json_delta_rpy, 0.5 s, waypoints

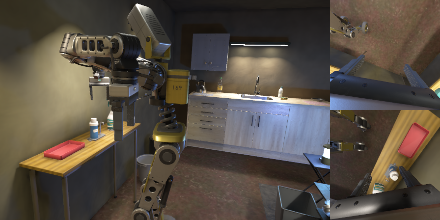R 391 -89 300, 0 0 -100, 89 45 0, 78. L 57 571 343, 0 0 -100, 0 100 0, 110. Base. Camera -85 1093 517, 7 -97 -22, -100 -8 4

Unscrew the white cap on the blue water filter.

{"right": {"position": {"x": 59.6, "y": -71.5, "z": -73.7}, "rotation": {"roll": 0.0, "pitch": -0.2, "yaw": -32.6}, "grip": 0.56}, "left": {"position": {"x": 0.2, "y": 0.0, "z": 0.3}}, "base": {"forward": -0.1, "left": 0.0, "turn_left": 0.0}}
